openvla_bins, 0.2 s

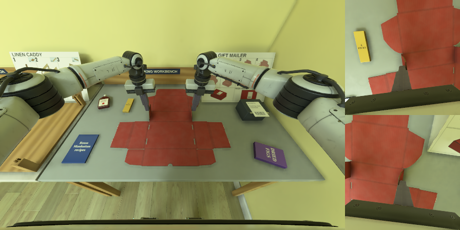R 119 -38 640, -5 67 74, 100 4 4, 0. L -140 -39 639, 6 67 74, 100 -4 -4, 0. Base. Head 0 48. Camera 526, 0 -67 -74

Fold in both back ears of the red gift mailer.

112 132 132 128 120 135 0 144 132 132 128 136 121 0 128 128 128 128 128
